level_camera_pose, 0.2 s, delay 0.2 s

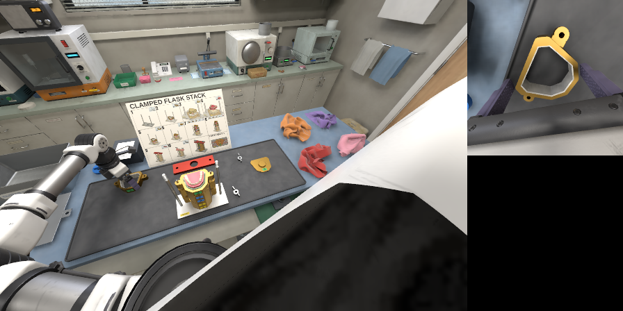R -458 577 365, 1 100 0, 85 -1 -52, 110. Base. Camera 609, 0 75 66, 100 0 0
R386644341501600500585499448110 B500500500

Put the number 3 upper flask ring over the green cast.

R385644341501600500585499448087
